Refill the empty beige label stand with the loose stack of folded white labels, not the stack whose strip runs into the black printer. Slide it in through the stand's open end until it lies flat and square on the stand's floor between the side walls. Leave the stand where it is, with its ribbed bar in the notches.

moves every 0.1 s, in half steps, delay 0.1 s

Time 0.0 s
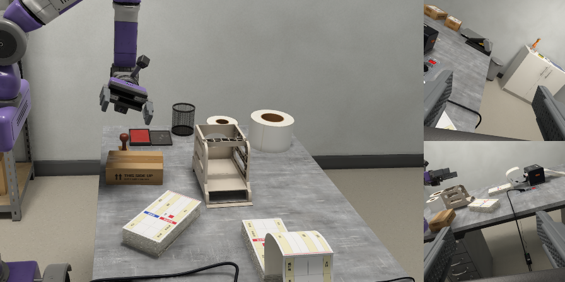C525 R324606414598507520519511402094e254542444 L456601492519507402408466480094e440522541

hold
L511510491504498502500
L526526478512494505500
L542544466519490508500
L555556457526486510500
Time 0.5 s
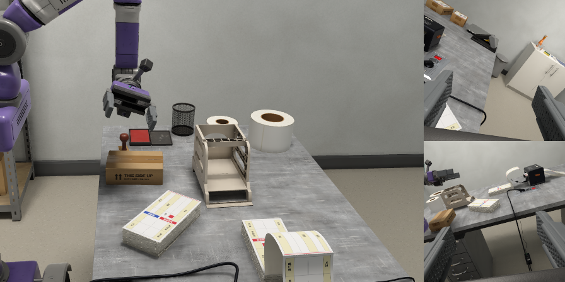C525 R324606414598507520519511402094e254542444 L460605489521513403409465475094e440523540

L561564455531484513500
L561566455533484515500
L559566462531482513500
L557564466533482512500
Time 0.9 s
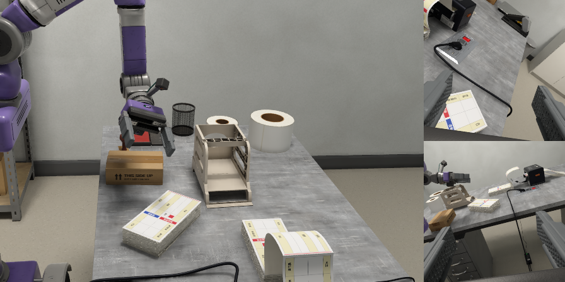C525 R324606414598507520519511402094e254542444 L473618479529536411416465458094e442523532

L556562470533484512500
L552558472531484513500
L549556478533482515500
L544554482534482513500
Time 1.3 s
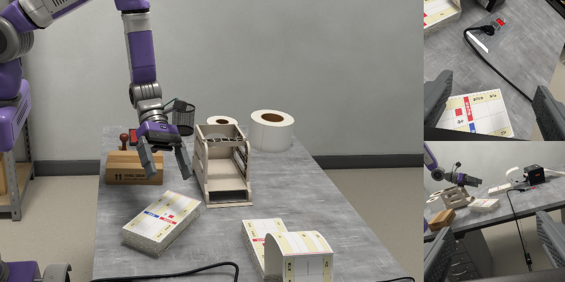C525 R324606414598507520519511402094e254542444 L485632472535558426426469440094e444526524

L541550484533484512500
L541548487531484513500
L538544490531484513500
L535542492533484512500
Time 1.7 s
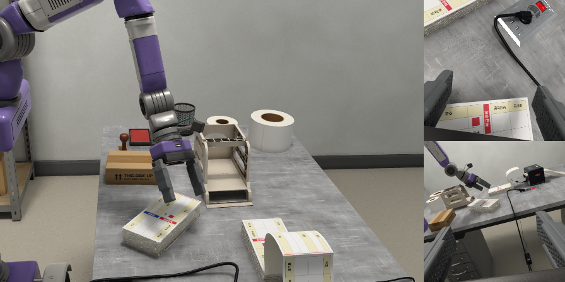C525 R324606414598507520519511402094e254542444 L494643469536577447437478426094e445529516

L532536495533484512500
L529532494531482513500
L527528498530484511500
L523524499529486510500e511534478
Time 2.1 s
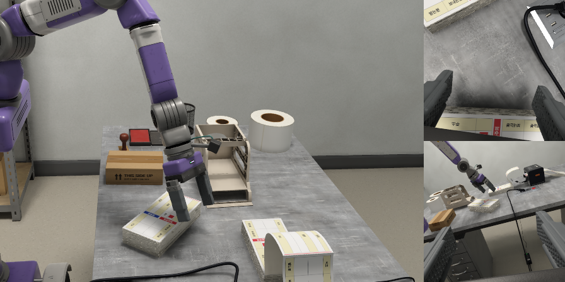C525 R324606414598507520519511402094e254542444 L501650467533590471448492415094e448535511

L514514501519490508500
L504504499508496504500
L501500502
hold
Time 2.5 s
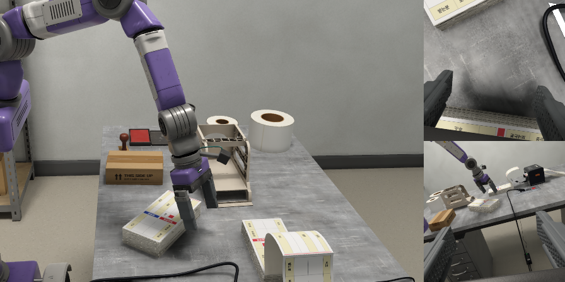C525 R324606414598507520519511402094e254542444 L503653467530594484453500412094e449540508

hold
L498514501
L494532505
L489550506
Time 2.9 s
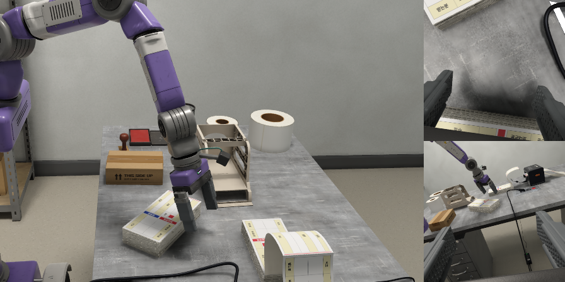C525 R324606414598507520519511402094e254542444 L503655467530594484453500412094e450541507

L487560506
L482552507502500499500
L476528512
L466510512499504498500
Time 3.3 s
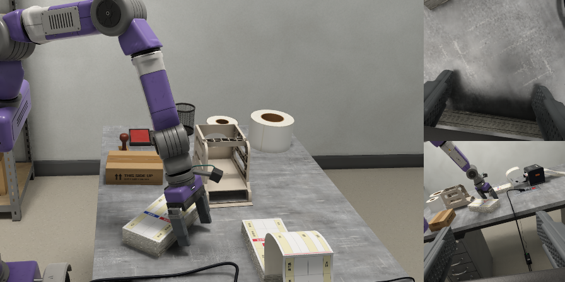C525 R324606414598507520519511402094e254542444 L499666469530594484453500412094e450547501

L456502510500510500500
L447502505501516502500
L446502503500520500500
L444500504500520500500
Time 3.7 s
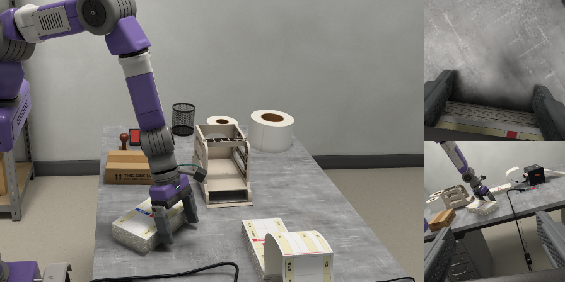C525 R324606414598507520519511402094e254542444 L490667471529594481446500416094e445543492

L442502509502520499500
L444502510502520499500
L445502512501520502500
L446502513501520502500
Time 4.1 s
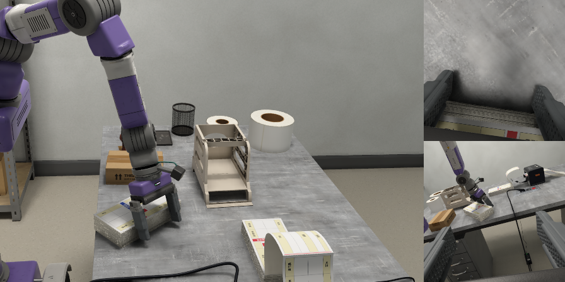C525 R324606414598507520519511402094e254542444 L478667472526594477434500425094e439541483

L447500518500520500500
L446500519500520500500
L447500520500520500500
L447502523502520499500
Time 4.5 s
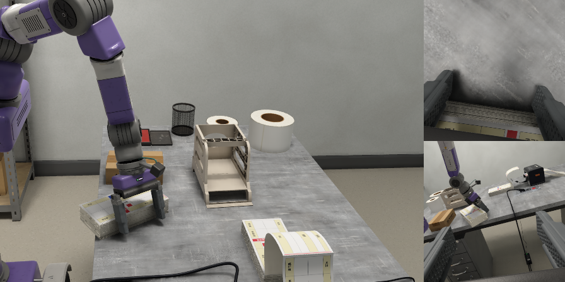C525 R324606414598507520519511402094e254542444 L466666476522594473423500436094e436540479

L448504528502520499500
L452502524501518502500
L460502520501516502500
L475502513500510500500
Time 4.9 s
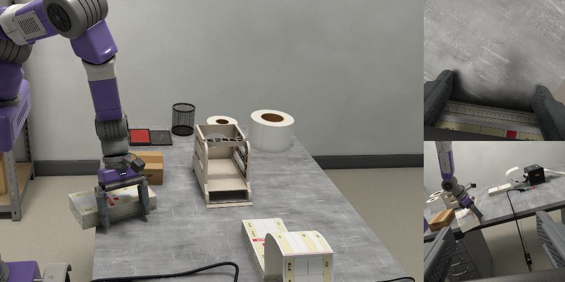C525 R324606414598507520519511402094e254542444 L456666481518594471415500448094e434541476

hold
hold
L502498499
L505484488
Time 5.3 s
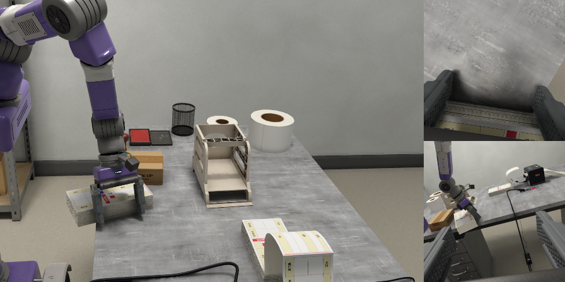C525 R324606414598507520519511402094e254542444 L454667482518594471413501450094e433541475

L514464476500500503500
L528440477498506507500
L542426489498510510500
L554422500499512508500e504430580
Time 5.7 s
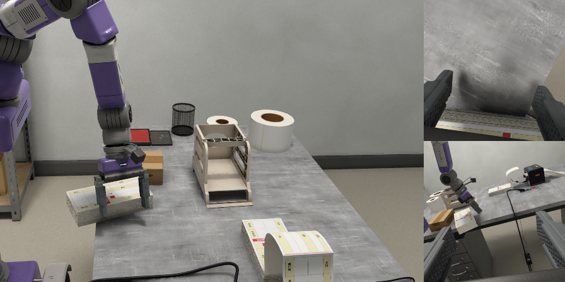C525 R324606413598507520519511402094e254542444 L458657478513594469412497453094e433532481

L558424501502514506500e487448544
L551424502507514499500e472454523
L545422504515514493500e462454510
L539430509519514485500e456456500
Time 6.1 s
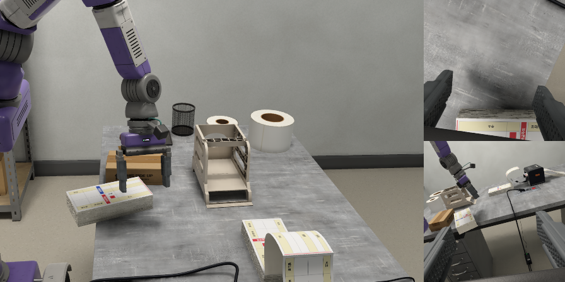C525 R324607413598507520519511402094e254542444 L470640478509595472408497461094e430519492

L529446510521512478500
L518464509521510472500
L513476510520512471500
L510488512517512473500
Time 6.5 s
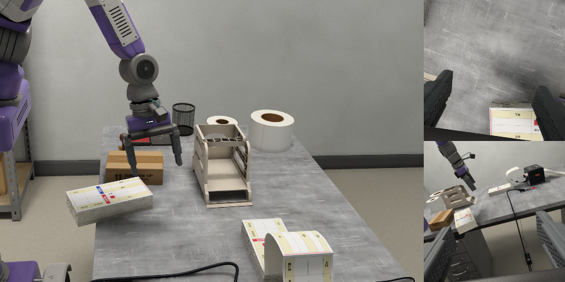C525 R324606413598507520519511402094e254542444 L475629480524596485406519471094e421511492

L509498514512510477500
L507504515509510480500
L508504516508510481500e534502573
L511502514503512479500
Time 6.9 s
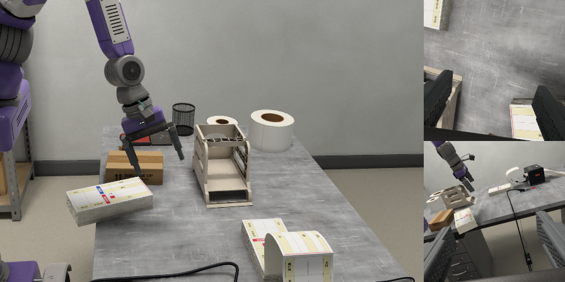C525 R324606414598507520519511402094e254542444 L477629483539592491409537481094e424508503

L509506508499514480500
L511512514496514480500
L511520520492518478500
L511524522487522477500
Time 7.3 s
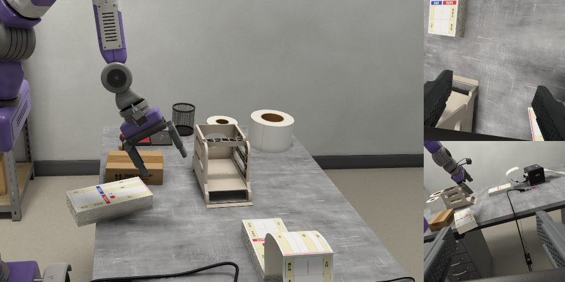C525 R324606414598507520519511402094e254542444 L480631487552584486415551490094e430511513

L506524523481524480500
L500522526476524481500
L494520528476524481500
L489516530476524483500
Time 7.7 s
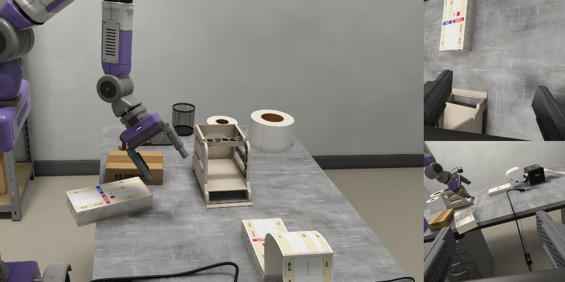C525 R324606414598507520519511402094e254542444 L481636492560572465422563495094e438518523

L481512531476524483500
L473510533476522481500
L464506535476522481500
L454502535478522479500
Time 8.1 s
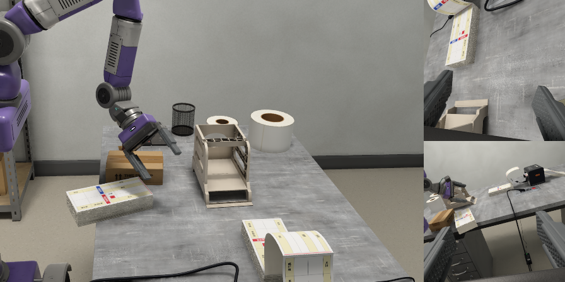C525 R324606414598507520519511402094e254542444 L476638499561555443431572496094e445530535

L444498536481520477500
L431496533483520473500
L421496533486518470500
L413500530489514468500
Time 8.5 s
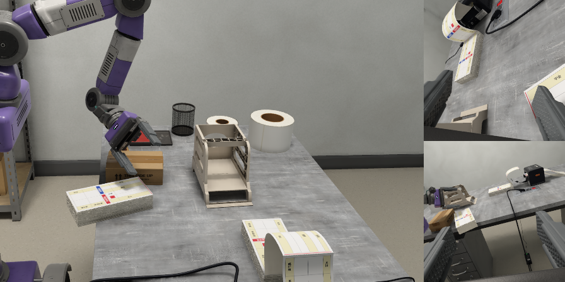C525 R324606414598507520519511402094e254542444 L463637507560535428444583494094e449543549

L405506523493512467500
L401518514498510466500e488608564
Re502500499 L401530506502508465500e475622564
L411542496503504466500
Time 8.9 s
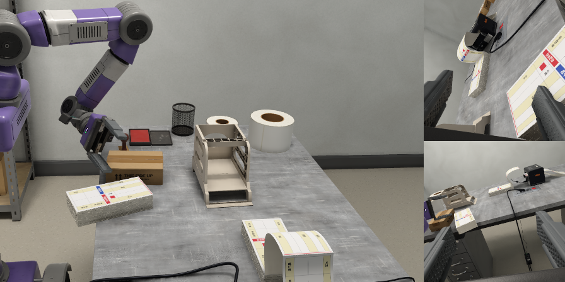C525 R324606414598507520519511402094e254542444 L442640512560517422466594494094e448563563

L425552487504502471500
L438556481505500475500
L452556480503500479500
L462556479503500485500
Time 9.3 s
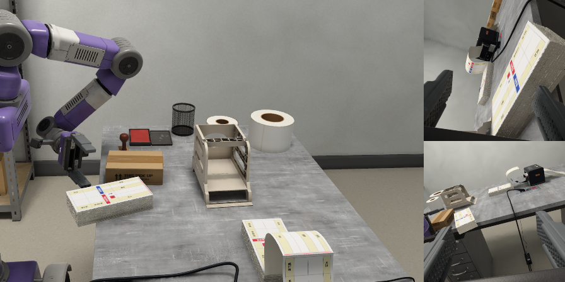C525 R324606414598507520519511402094e254541444 L427651509563506422487599497094e440590571

L467556478504498486500
L471552480503498487500
L476544483502498490500
L485530489503500495500
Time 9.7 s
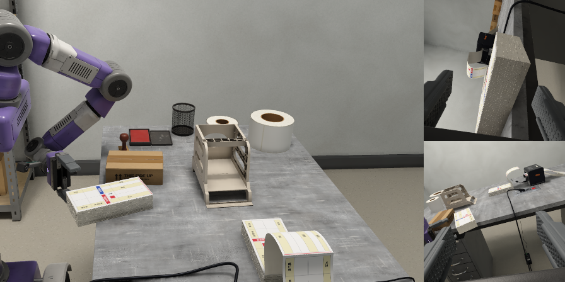C525 R324606414598507520519511402094e254541444 L420662504564500423498600499094e433608570

hold
L499502498
hold
hold
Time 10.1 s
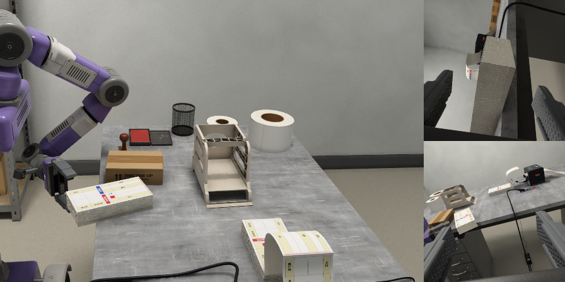C525 R324606414598507520519511402094e254541444 L418665503564500423500600500094e430612569

L511500488500500500497
L522500477500500500494
L526502471
L526502471
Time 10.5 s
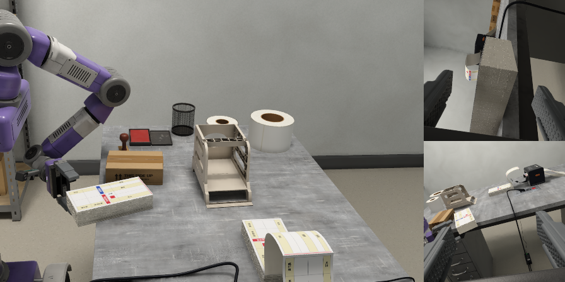C525 R324606414598507520519511402094e254542444 L421665500564500423500600500094e432612567

L527500473
L527500473500500500494
L526500471
L526500471
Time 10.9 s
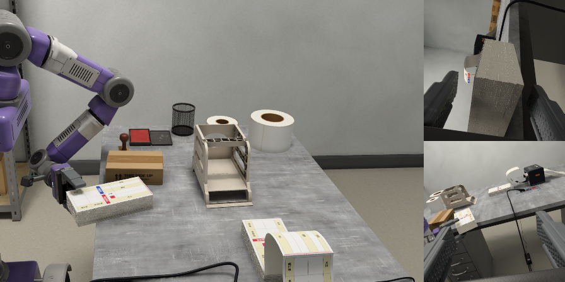C525 R324606414598507520519511402094e254542444 L427665494564500423500600500082e435611564

L525500474
L521500478
L511500488
L502500496500500500497
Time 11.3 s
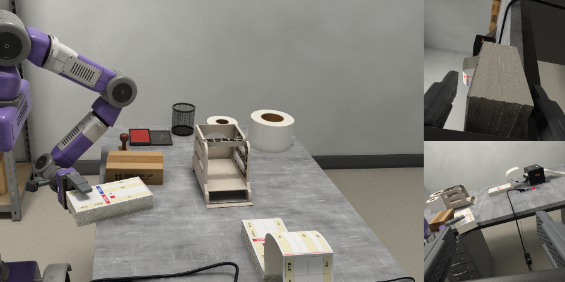C525 R324606414598507520519511402094e254541444 L432665489564500423500600500082e438610560

L500500500500498500497
L500500500500498500460
L500500500500500500460
L500500500500500500460
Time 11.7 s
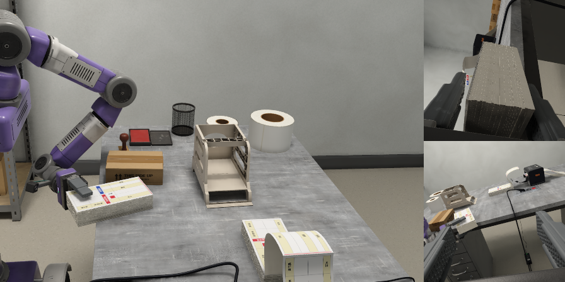C525 R324606414598507520519511402094e254542444 L432665488564500423500600500058e438610560

L500500500500500500460
L500502500500500500460
L500502500500500500460
L500502500500500500460
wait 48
L500488500
L501476502
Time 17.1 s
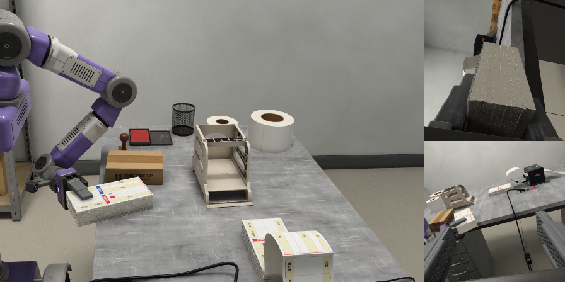C525 R324606414598507520519511402094e254542444 L432665488564500423500600500048e438610560

L507464502
L513462503
L514468501
L513478500
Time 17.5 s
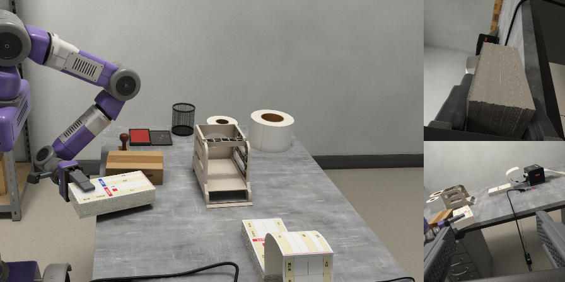C525 R324606414598507520519511402094e254541444 L434659489564501423498600500048e440605561

L506486501
hold
hold
L500498500
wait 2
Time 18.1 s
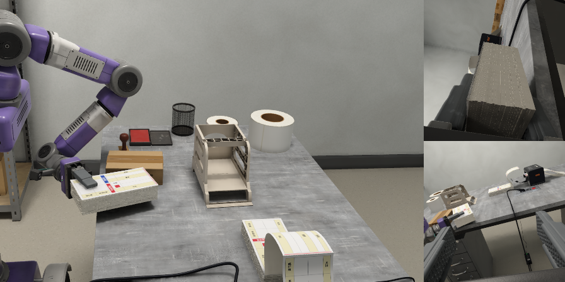C525 R324606414598507520519511402094e254541444 L435657489564501423498600499048e441602562

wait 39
L519490495500494497500
L541484487500486497500
L563478479499480496500
L577472473497474497500
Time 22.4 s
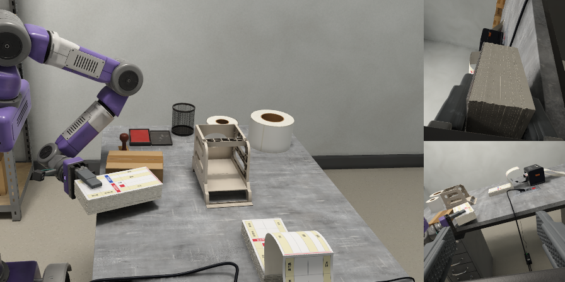C525 R324606414598507520519511402094e254541444 L439655488568501427498600499048e442601561

L590468468497470497500
L597468464499468498500
L599470460499466498500
L599472457497466497500e509514467
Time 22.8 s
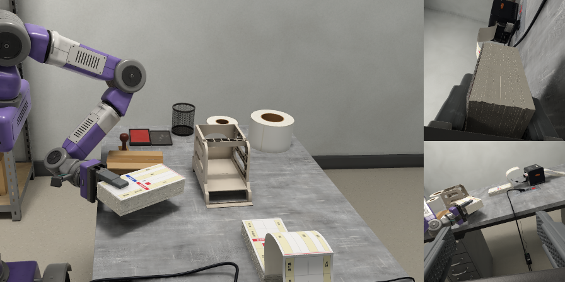C525 R324606414598507520519511402094e254541444 L458650481582500443497600496048e444600558

L597476454497466497500
L595478455499466498500
L597482457499466498500
L598484458499464498500
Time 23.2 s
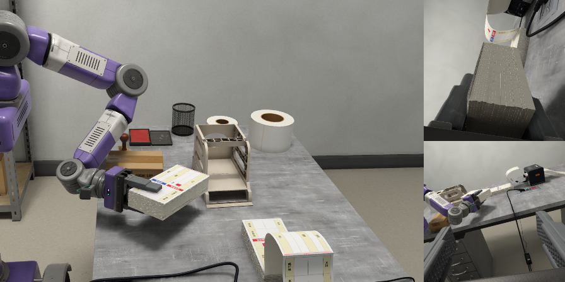C525 R324606414598507520519511402094e254542444 L480646471594500466497600492048e446603549

L600488464499464498500
L598492471500464500500
L595494484500462500500
L593498494500462500500
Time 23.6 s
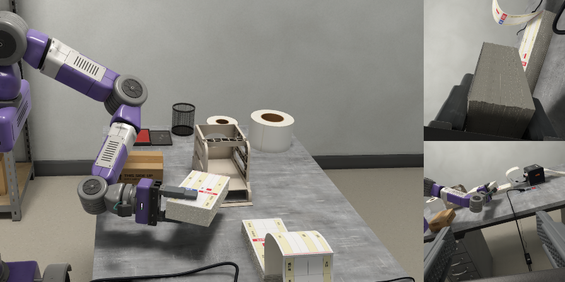C525 R324606414598507520519511402094e254541444 L502644464600500493499599488048e448608533

L590502506500464500500
L585504515500466500500
L573506523500468500500
L562506525502472499500
